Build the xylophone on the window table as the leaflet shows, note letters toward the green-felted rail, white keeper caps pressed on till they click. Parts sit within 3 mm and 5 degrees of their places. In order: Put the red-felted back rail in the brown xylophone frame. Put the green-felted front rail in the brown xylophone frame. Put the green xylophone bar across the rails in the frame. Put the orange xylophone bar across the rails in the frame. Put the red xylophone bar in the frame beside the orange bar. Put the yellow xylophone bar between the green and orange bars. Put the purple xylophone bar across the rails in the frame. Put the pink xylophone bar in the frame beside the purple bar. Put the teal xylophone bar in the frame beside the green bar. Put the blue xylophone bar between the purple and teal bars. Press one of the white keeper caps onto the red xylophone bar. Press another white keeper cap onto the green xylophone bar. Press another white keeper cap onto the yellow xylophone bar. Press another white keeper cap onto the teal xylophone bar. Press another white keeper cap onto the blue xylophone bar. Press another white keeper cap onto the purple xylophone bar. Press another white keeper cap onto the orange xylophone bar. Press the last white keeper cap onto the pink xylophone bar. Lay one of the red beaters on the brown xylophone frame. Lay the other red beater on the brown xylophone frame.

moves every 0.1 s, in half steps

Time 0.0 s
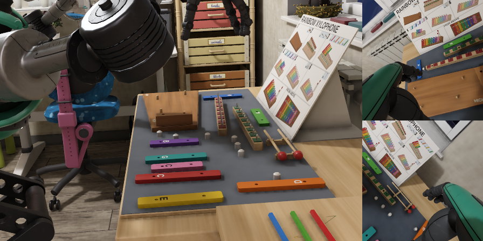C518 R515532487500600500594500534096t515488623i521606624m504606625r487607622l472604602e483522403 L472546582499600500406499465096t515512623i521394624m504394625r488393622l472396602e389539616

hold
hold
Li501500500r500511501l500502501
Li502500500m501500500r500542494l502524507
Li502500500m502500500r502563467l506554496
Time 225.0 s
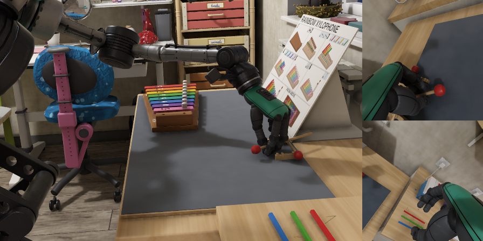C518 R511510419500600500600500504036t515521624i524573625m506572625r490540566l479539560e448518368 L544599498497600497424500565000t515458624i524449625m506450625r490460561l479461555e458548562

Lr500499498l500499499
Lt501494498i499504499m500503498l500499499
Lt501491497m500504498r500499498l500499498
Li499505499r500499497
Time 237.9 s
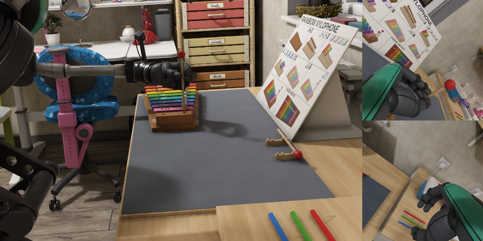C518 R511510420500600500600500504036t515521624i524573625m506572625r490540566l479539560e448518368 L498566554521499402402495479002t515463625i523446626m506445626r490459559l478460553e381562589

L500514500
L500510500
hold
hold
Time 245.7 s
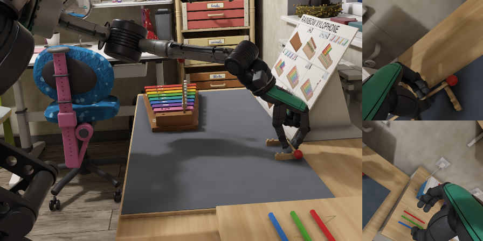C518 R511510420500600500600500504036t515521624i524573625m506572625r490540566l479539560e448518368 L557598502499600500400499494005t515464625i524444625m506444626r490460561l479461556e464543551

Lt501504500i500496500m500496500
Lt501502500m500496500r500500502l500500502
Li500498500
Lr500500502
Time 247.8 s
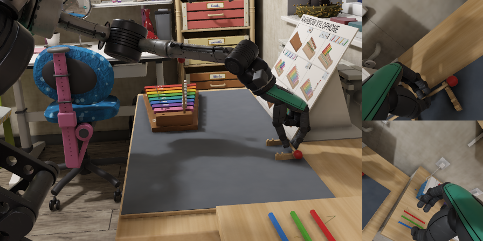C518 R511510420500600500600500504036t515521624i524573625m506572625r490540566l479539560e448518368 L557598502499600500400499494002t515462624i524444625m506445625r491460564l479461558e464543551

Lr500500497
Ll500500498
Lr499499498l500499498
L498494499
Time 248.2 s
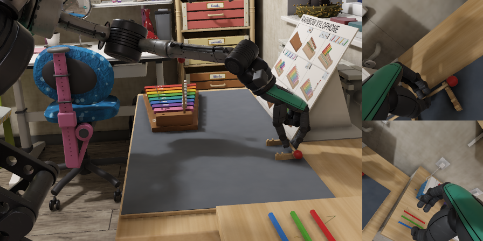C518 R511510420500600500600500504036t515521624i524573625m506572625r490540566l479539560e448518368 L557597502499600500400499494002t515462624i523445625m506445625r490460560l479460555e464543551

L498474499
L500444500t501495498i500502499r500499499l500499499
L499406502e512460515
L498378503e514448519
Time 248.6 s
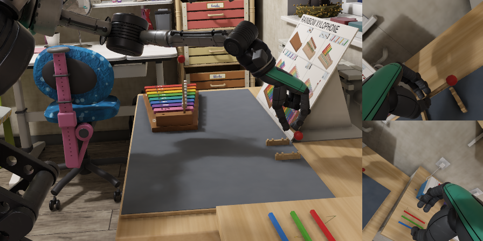C518 R511510420500600500600500504036t515521624i524573625m506572625r490540566l479539560e448518368 L557584502499600500400499494002t515462624i524445625m506445625r490459559l478459554e465539553

L492364505e514444519
L487364509
L484364511
L478366516
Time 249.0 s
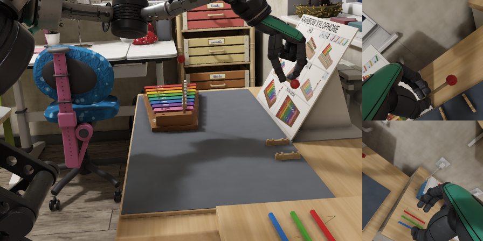C518 R511510419500600500600500504036t515521624i524573625m506572625r490540566l479539560e448518368 L554557504500600500400500495002t515462624i524445625m506445625r490459559l478459554e467528557

L469368523494500501500
L459372531486500500500e492456542
L450382541464500501500
L440396552443500499500
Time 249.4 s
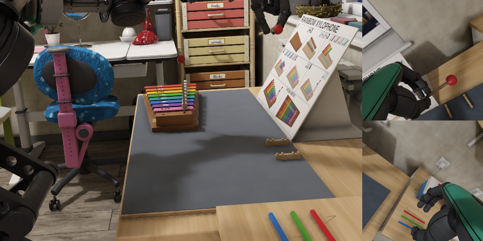C518 R511510419500600500600500504036t515521624i524573625m506572625r490540566l479539560e448518368 L546532510500599483400499495002t515462624i524445625m506445625r490459559l478459554e465521566

L436420559429502500500
L436440559426502497500t500495499m500503498
L434460558425500499500
L434472555425500499500
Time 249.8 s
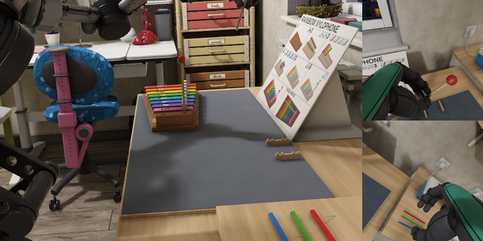C518 R511510420500600500600500504036t515521624i524573625m506572625r490540566l479539560e448518368 L533520520502578438400499495002t515463624i524445625m506445625r490459559l478459554e451530584

L434486555425500499500
L434496555426502497500e380558561
L436504552426502497500e376554549
L438508548428500497500e380550532
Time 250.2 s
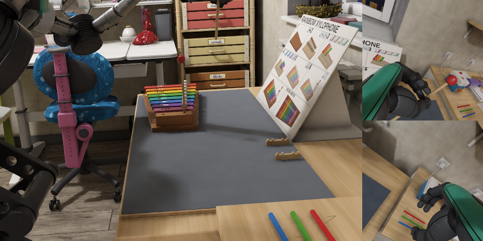C518 R511510420500600500600500504036t515521624i524573625m506572625r490540566l479539560e448518368 L519517528504538408400500496002t515462624i524445625m506445624r490459559l478459554e428542597

L439514547432500499500
L436516547436500499500
L426528557453500499500
L412540567475500498500
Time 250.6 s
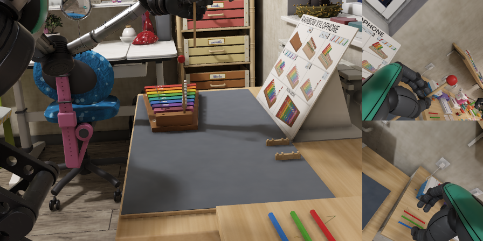C518 R511510419500600500600500504036t515521624i524573625m506572625r490540566l479539560e448518368 L506520538505503400400500495002t515463624i524445625m506445624r490459559l478459554e406556595

L405560570
L411578564
L426600552
L444616543
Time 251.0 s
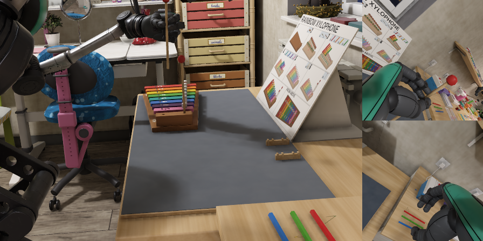C518 R511510420500600500600500504036t515521624i524573625m506572625r490540566l479539560e448518368 L489536550505501400400500495002t515463624i524445625m506445624r490459559l478459554e386567585

L463626528
L476626518
L487608509
L493576503
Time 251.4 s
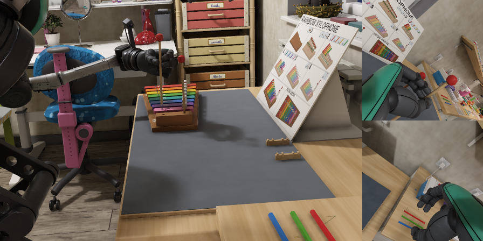C518 R511510420500600500600500504036t515521624i524573625m506572625r490540566l479539560e448518368 L485559553504500400400500496002t515462624i524445625m506445624r490459559l478459554e379573575

L498542499
hold
hold
hold
L501502506
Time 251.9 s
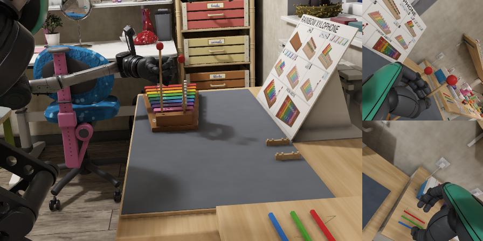C518 R511510420500600500600500504036t515521624i524573625m506572625r490540566l479539560e448518368 L484562553504500400400500496002t515462624i524445625m506445624r490459559l478459554e379574573

L502506508
L503506507
hold
L500502500
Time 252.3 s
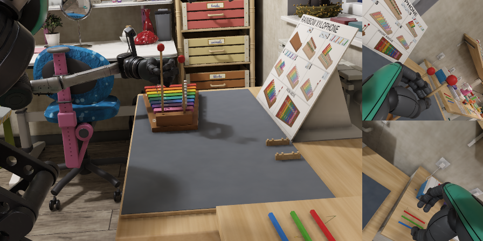C518 R511510420500600500600500504036t515521624i524573625m506572625r490540566l479539560e448518368 L485563555504500400400500496002t515462624i524445625m506445624r490459559l478459554e380574574

hold
hold
hold
L501498498
hold
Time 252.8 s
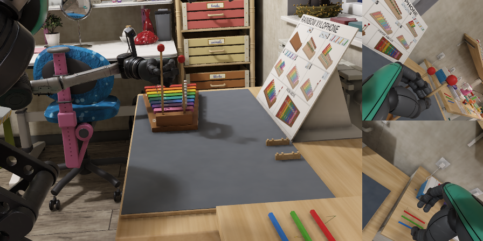C518 R511510420500600500600500504036t515521624i524573625m506572625r490540566l479539560e448518368 L485564554504500400400500496002t515462624i524445625m506445624r490459559l478459554e380574574

L499500497
L499504497
L500506500
L500504500
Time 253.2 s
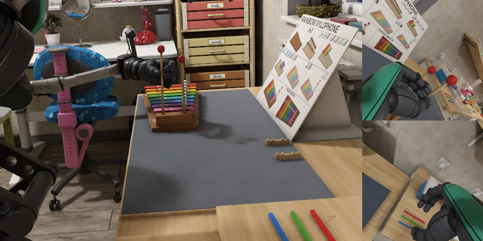C518 R511510420500600500600500504036t515521624i524573625m506572625r490540566l479539560e448518368 L485564554504500400400500496002t515462624i524445625m506445624r490459559l478459554e380574573

L500502500
hold
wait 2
L500504500
L500508500
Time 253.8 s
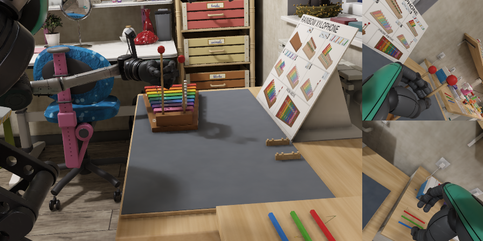C518 R511510420500600500600500504036t515521624i524573625m506572625r490540566l479539560e448518368 L485565554504500400400500496002t515462624i524445625m506445624r490459559l478459554e380574573

L500516500
L499520502
L499520502
L500518500
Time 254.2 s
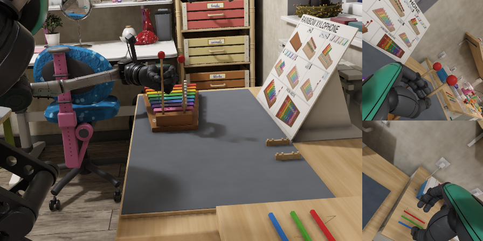C518 R511510420500600500600500504036t515521624i524573625m506572625r490540566l479539560e448518368 L485568554504500400400500496002t515463624i524445625m506445624r490459559l478459554e380575572

L500514500
L500510500
hold
hold
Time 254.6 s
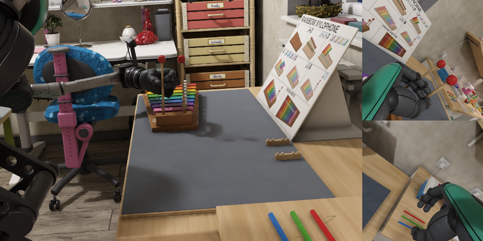C518 R511510420500600500600500504036t515521624i524573625m506572625r490540566l479539560e448518368 L485571554504500400400500496002t515463624i524445625m506445624r490459559l478459554e380576571

L498500499
Lt501494498
L500500500
hold
Lt500497500i500501500m500501500
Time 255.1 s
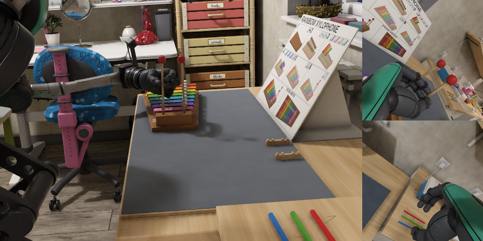C518 R511510420500600500600500504036t515521624i524573625m506572625r490540566l479539560e448518368 L485571554504500400400500496002t516462624i524445625m506445625r490459559l478459554e380576571

L500498500t499500500i500501500m500501500
Lt500501500i500499500m500499500
Lt500502500i500498500m500498500
Lt500502500i500497500m500497500
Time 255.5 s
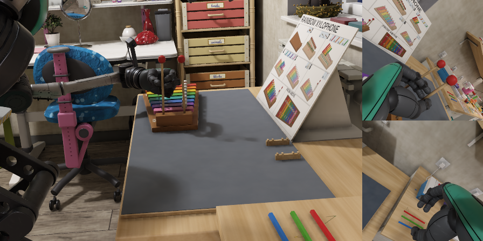C518 R511510420500600500600500504036t515521624i524573625m506572625r490540566l479539560e448518368 L485571554504500400400500496006t515464625i524443625m507444625r490459559l478459554e380576571

Lt500503500i500497500m500497500
Lt500506500i500494500m500493500r500500502l500500502
Lr500501505
Li500496500l501502503
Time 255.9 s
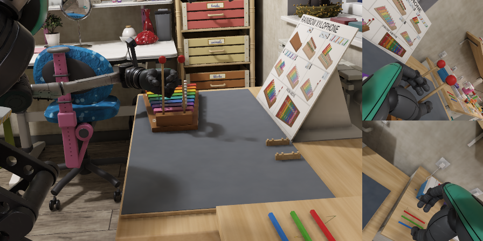C518 R511510420500600500600500504036t515521624i524573625m506572625r490540566l479539560e448518368 L485571554504500400400500496017t515469625i524438625m507437625r490459562l478459555e380576571

Lr500501503l501502503
L498498506t500504500i500496500m500496500r500500502l501501503
L499496521t500509500i500490500m500490500l500500502
L498492544t500510500r500500501
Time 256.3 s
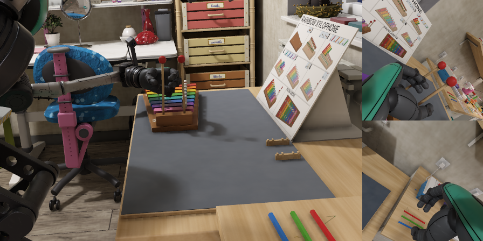C518 R511510419500600500600500504036t515521624i524573625m506572625r490540566l479539560e448518368 L485570557504500400400500496032t515476625i524430625m507429625r490460565l479461559e381575572

L497486567m500494500e514482533
L495476585t500503500
L496464592
L496460588
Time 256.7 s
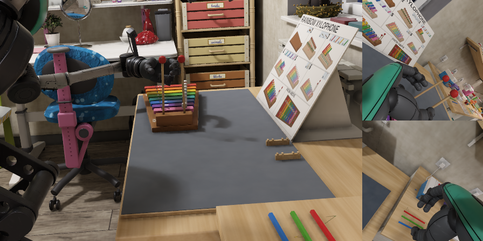C518 R511510420500600500600500504036t515521624i524573625m506572625r490540566l479539560e448518368 L484565574504500400400500496040t515481625i524426625m507426625r490460566l478461559e384571579

L496460576
L498468558
L498476539
L498486522
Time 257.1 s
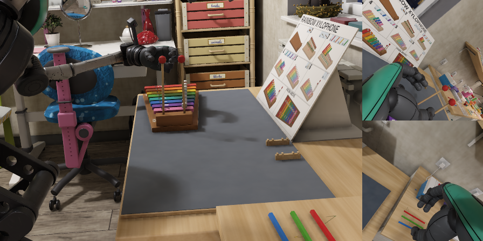C518 R511510420500600500600500504036t515521624i524573625m506572625r490540566l479539560e448518368 L484559585504500400400500496040t515481625i524426625m507426625r490460566l478461559e388568585

L499494509
L499498502
hold
hold
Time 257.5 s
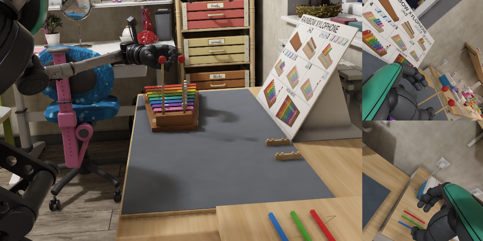C518 R511510420500600500600500504036t515521624i524573625m506572625r490540566l479539560e448518368 L484558585504500400400500496040t515481625i524426625m507426625r490460566l478461559e388567585

hold
hold
hold
hold
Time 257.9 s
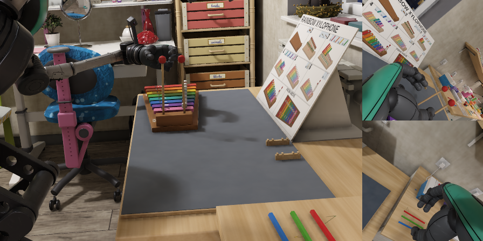C518 R511510420500600500600500504036t515521624i524573625m506572625r490540566l479539560e448518368 L484558585504500400400500496040t515481625i524426625m507426625r490460566l478461559e388567585

done
